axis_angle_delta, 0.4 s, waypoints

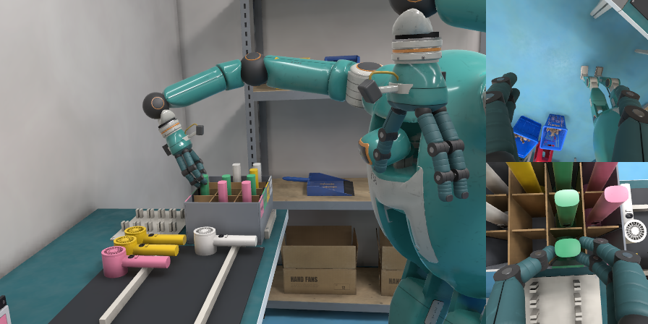R 455 -409 142, -41 27 -87, 49 87 4, 27, tips 0 -23 145, 12 23 147, -12 19 146. L 359 357 316, 0 0 -100, 0 -100 0, 126, tips 0 75 145, 12 -74 147, -12 -74 147. Base. Camera 785 900 497, -32 -92 -23, -94 34 -5

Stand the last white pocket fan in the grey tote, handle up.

right position: 0.0 0.0 1.4; rotation: -0.53 -0.43 -0.74 0.1; gripper: 3.8; thumb: 0.0 -0.5 0.0; index: 0.0 0.4 0.0; middle: 0.0 0.8 0.0
left position: 0.0 0.0 0.0
base: 0.0 0.0 0.0
